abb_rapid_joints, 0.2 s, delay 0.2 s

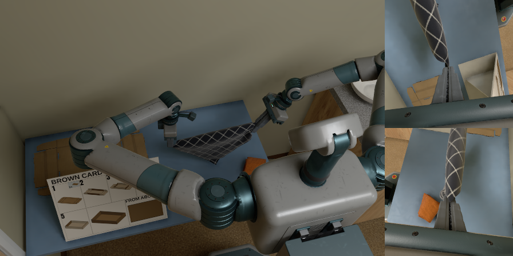R joints 96 39 -125 114 -85 31 -25, 524 -88 222, -1 50 -87, 100 0 -1, 2. L joints 80 53 -96 116 79 -81 -35, 523 276 233, -1 0 -100, -99 17 1, 1. Torso joints 890. Base. Camera -306 437 1550, 55 -17 -82, -24 -97 4
T_ROB_R: MoveAbsJ [95.8,39.2,-124.8,113.9,-85.0,31.3,-24.7], vmax, fine, tool0;
T_ROB_R: g_MoveTo 1.8;
T_ROB_L: MoveAbsJ [80.4,52.8,-95.9,116.4,78.9,-80.8,-34.9], vmax, fine, tool0;
T_ROB_L: g_MoveTo 1.4;
Set_torso [890.2];
Set_base [0.0,0.0,0.0];

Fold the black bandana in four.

T_ROB_R: MoveAbsJ [91.0,37.9,-124.7,109.9,-86.8,29.5,-26.4], vmax, fine, tool0;
T_ROB_R: g_MoveTo 0.0;
T_ROB_L: MoveAbsJ [76.8,51.5,-97.2,113.3,75.5,-77.6,-35.7], vmax, fine, tool0;
T_ROB_L: g_MoveTo 0.1;
